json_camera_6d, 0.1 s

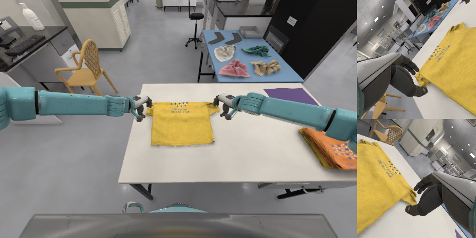R 211 -50 689, -6 45 89, -32 -85 41, 50, tips 15 14 124, 21 79 125, 4 79 125. L -165 -43 683, 7 45 89, -33 85 -41, 50, tips 15 -14 124, 21 -79 125, 4 -79 125. Base. Head 0 52. Camera 1447, 0 -62 -79
{"right": {"position": [0.211, -0.050, 0.689], "rotation": [-0.945, 0.261, -0.198, -0.322, -0.853, 0.412], "gripper": 0.050, "thumb": [0.015, 0.014, 0.124], "index": [0.021, 0.079, 0.125], "middle": [0.004, 0.079, 0.125]}, "left": {"position": [-0.165, -0.043, 0.683], "rotation": [0.940, 0.269, -0.210, -0.334, 0.849, -0.409], "gripper": 0.050, "thumb": [0.015, -0.014, 0.124], "index": [0.021, -0.079, 0.125], "middle": [0.004, -0.079, 0.125]}, "base": [0.000, 0.000, 0.000], "head": [0.000, 0.906]}

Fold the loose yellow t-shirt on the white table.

{"right": {"position": [0.201, -0.014, 0.673], "rotation": [-0.939, 0.273, -0.210, -0.342, -0.808, 0.480], "gripper": 0.050, "thumb": [0.015, 0.014, 0.124], "index": [0.021, 0.079, 0.125], "middle": [0.004, 0.079, 0.125]}, "left": {"position": [-0.152, -0.005, 0.665], "rotation": [0.940, 0.268, -0.211, -0.338, 0.809, -0.481], "gripper": 0.050, "thumb": [0.015, -0.014, 0.124], "index": [0.021, -0.080, 0.125], "middle": [0.004, -0.080, 0.125]}, "base": [0.000, 0.000, 0.000], "head": [-0.002, 0.906]}
